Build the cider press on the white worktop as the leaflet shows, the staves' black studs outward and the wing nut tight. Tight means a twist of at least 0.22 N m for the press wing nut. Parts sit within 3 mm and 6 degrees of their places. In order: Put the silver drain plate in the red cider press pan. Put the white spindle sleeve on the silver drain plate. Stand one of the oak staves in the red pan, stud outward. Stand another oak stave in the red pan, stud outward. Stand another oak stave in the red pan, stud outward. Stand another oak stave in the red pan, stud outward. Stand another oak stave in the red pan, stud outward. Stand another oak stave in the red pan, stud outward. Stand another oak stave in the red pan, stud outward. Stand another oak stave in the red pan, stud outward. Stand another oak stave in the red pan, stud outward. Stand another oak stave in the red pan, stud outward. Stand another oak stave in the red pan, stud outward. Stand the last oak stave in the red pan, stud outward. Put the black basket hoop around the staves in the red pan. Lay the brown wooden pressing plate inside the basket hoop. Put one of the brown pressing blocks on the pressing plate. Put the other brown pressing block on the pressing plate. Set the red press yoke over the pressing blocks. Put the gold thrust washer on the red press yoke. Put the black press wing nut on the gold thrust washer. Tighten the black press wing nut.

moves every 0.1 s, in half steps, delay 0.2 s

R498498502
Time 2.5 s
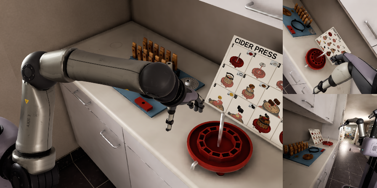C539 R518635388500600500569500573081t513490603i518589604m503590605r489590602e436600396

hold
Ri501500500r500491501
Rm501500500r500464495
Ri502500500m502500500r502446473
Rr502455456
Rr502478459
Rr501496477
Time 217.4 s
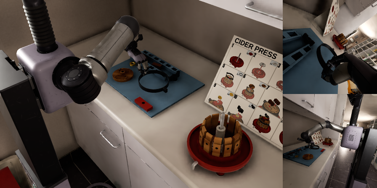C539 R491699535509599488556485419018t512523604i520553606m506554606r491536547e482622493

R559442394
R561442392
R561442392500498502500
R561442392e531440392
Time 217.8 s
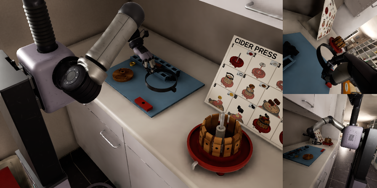C539 R501689518508599489557487419018t512523604i520553606m506554606r491536547e488604479

R561444392500498500500t504522492m499488494e529450384
R559444392500498500500e523458382
R561444392500498500500e513464380
R559444392500498500500e505470376
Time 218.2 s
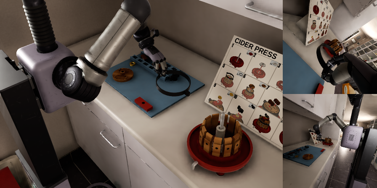C539 R512679499507599491559488420018t512523604i520553606m506554606r491536547e493595459

R559444392500498500500e499478376
R559444394500498502500e501494370
R561444394e499506370
R561452392502498500500e495516374
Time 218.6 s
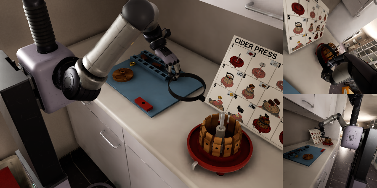C539 R523670480506599492560490421018t513523604i520553606m506554605r491536547e493590436

R563460390e487520382
R563480388500498500500e487530392
R561498390500498500500e491544400
R555516404e509578400
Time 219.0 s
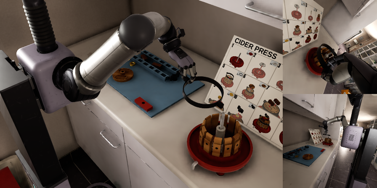C539 R534662461505600494561492421018t513523604i520553606m506554605r491536547e492594414

R544528422e525614406
R528544452e528604436
R514554476e522568470
R504556496498500498500
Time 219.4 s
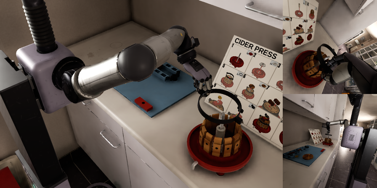C539 R543665444504600495562493422018t513523604i520553606m506554605r491536547e494611397

R498552502
R498534502
R498516500
R498502500500500500500
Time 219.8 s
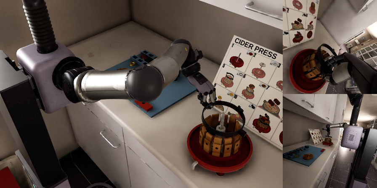C539 R545675443505600494562493422018t513523604i520553606m506554605r491536547e497615397

hold
hold
hold
hold
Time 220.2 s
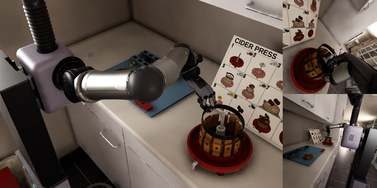C539 R545677442504600495562493422018t513523604i520553606m506554605r491536547e497615397

R498496504
hold
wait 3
R498500502496500498500
R498504504494500496500
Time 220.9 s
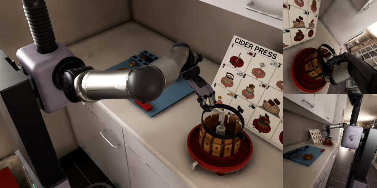C539 R545676443504600495562493422018t513523604i520553606m506554605r491536547e497615397

R498512504
R498520502
R498522500
R498522500
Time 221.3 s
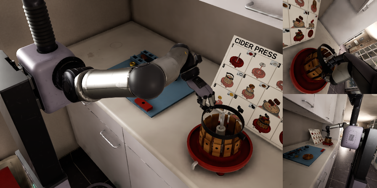C539 R545679443506600492562490422018t513523604i520553606m506554605r491536547e498614399

R498518502
R496516502
hold
hold
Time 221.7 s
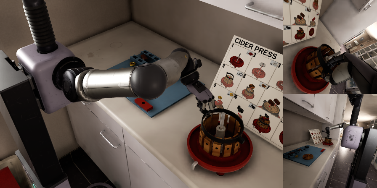C539 R545683443506600492562490422018t513523604i520553606m506554605r491536547e499615400

hold
R498498502
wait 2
Rt502516495i498489496m499491495
R498498500t501506499i499496499m499497499
Rt500499500i500501500m500501500
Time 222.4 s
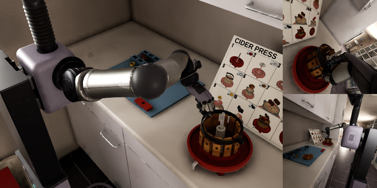C539 R545683443506600492562490422018t513523604i520553606m506554605r491536547e499615400

Rt500498500i500502500m500502500
R498498502t500497500i500503500m501503500
Rt500497500i500504500m500504500
Ri500505500m500504500r500500501
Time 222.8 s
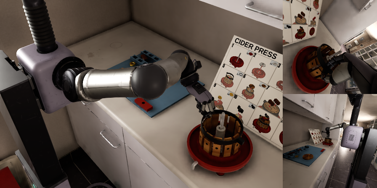C539 R545683443506600492562490422023t513520604i520555606m506556605r491536547e499615400

Rt500499500r500499504
Rm499501500
Rt500501500r500499505
Rr500499504
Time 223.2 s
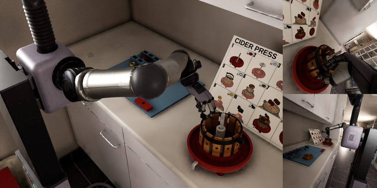C539 R545683443506599492562490422029t513518604i520560606m506560605r491535549e499615400

Ri500499500r500499504
hold
hold
R492490510502500500500
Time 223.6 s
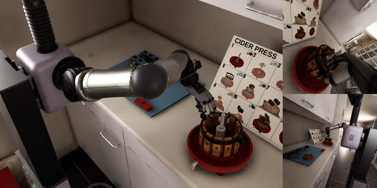C539 R545683443506599492562490422028t513519604i520560606m505560605r491534555e499615400

R482484522502498500500t500499501i500501500m500501500e500496504
R464488548502492498500t500499501e506486518
R448500570504488498500t500498500i500502500m500502500e514478542
R431508592504484498500e520468564
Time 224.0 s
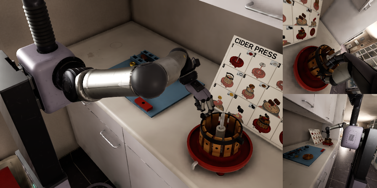C539 R542682446506600493563491423030t513518605i520560606m505560606r491534555e499614401

R423512604506484498500t500498500i500502500m500502500e521466582
R417514609506482498500t500498500e521468594
R417516609508482498500t500497500i500502500m500502500e519472604
R415516609508482498500t500498500e513476610
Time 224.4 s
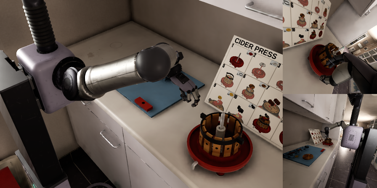C539 R530683463509600497570491429033t513516605i520562606m506562606r491534555e503608415

R415516609508482500500t500498500i500503500m500502500e507482614
R415514611508480500500e501488616
R417514611508480500500t500498500m500502500e493492618
R417514611508480500500e487498618
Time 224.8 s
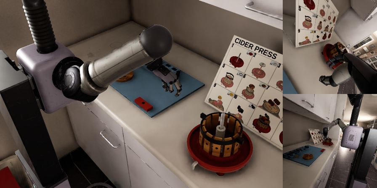C539 R515687482510599502578493437038t513514605i520565606m506564606r491534555e505604435

R417514609508482500500e481504614
R417514609508482500500e475510612
R417516609508482500500e467514610
R417516609508480500500e461518604
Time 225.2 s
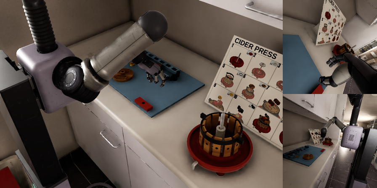C539 R501689502510599507584495446040t512513605i520565606m506566606r491534555e502604456

R417514609508480500500e455522600
R417514607508480500500e451526594
R417514607508482500500e447530588
R417516607508482500500e443534584
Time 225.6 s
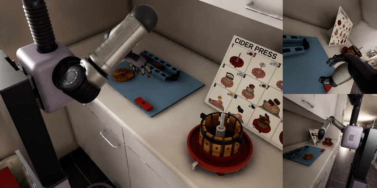C539 R487692522509599512590497456040t512513605i520565606m506566606r491534555e494608475

R417518605508480500500e440536578
R423524602508482500500e438540572
R429532592506482500500e442544562
R450538568506488500500
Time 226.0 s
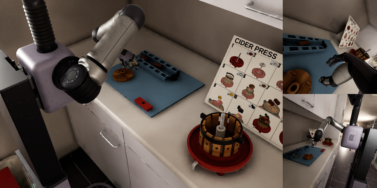C539 R472696541507598517594499467040t512513605i520565606m506566606r491534555e483614489

R468540540504492502500
R486530518
R496514506502498500500
hold
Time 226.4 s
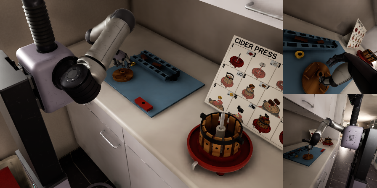C539 R465702550506598519596500472040t512513605i520565606m506566606r491534555e477621496

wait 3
R500500498
R500500496
hold
hold
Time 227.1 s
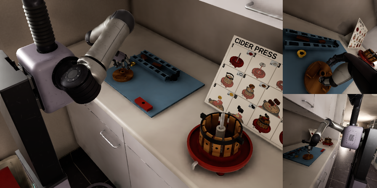C539 R465703550506598520596500473040t512513605i520565606m506566606r491534555e477621496

hold
R500516498e508520502
R498530498t500505500i500495500m500495500e516540504
R498542498t500506500i500494500m500494500e520554504
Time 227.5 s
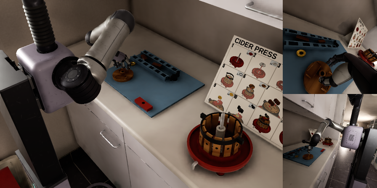C539 R465703550506598520596500473040t512513605i520565606m506566606r491534555e477622496

R498540498i500493500e516552504
R498528498500498500500t500505500i500493500m500494500e510536502
Rt500505500i500493500m500494500
Rt500505500i500493500m500494500
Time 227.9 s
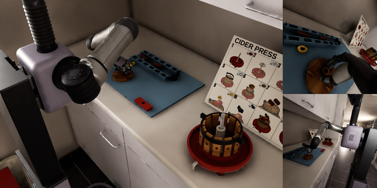C539 R465710550506598520596500473028t513519605i520558606m506560605r491534555e480630497

R498502500t500505500i500493500m500494500
Rt500500499i500493500m500494500
Ri499498499
Ri499499499m499494500
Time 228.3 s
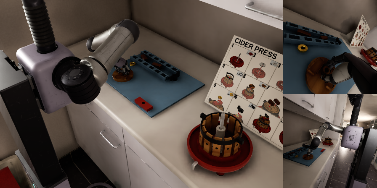C539 R465710550506598520596500473020t513521605i521552607m506554606r491534555e480631497

Rt500501500m499494500
hold
Rm500493499
Rt501505499i500497499m500497498
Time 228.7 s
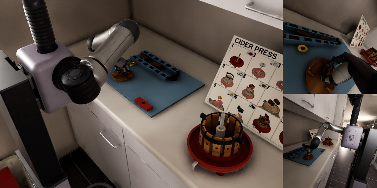C539 R466710550506598520596499473020t512518605i520551606m505551606r491534555e480631497

R496502498t501510498i500495498m500495497r500500499
R502486496t501514497i499494498m499494497r500500497
R512466488500502500500
R538452470500506500500t501511498
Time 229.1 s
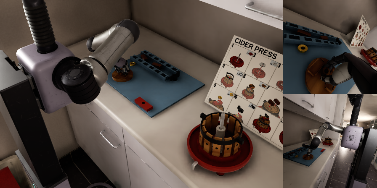C539 R465710550506598520596500473018t512520604i520549605m506550605r491534554e480630497

R562452450500510500500t501509498i499495499m500495498r500500498e556460450
R584456431500512500500t501510498r500500498e570460432
R595458421500514500500t501512497i499494498r500500498e573458420
R597458415500514500500t501513497m500494498r500500498e569456410
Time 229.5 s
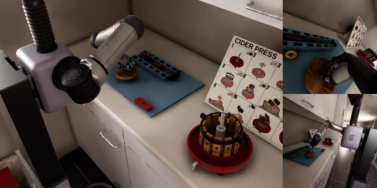C539 R475702542507598520595500469017t513520605i520550606m505549606r491534551e489624489

R595456413500516500500r500501498e563458404
R593458411498516500500r500501498e557464398
R593458409498516500500t500512497r500501498e549466392
R589458407498514500500e541470386
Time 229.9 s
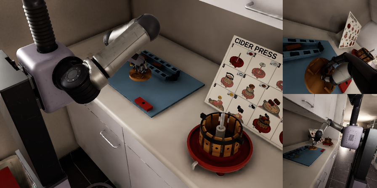C539 R492695527508598519592500460017t513520605i520550605m506549606r491534549e500616472

R587458405500514500500e535474380
R585458403500514500500m499494497r500501499e527480376
R583458401500516500500e519488372
R579458400498516500500e509494372
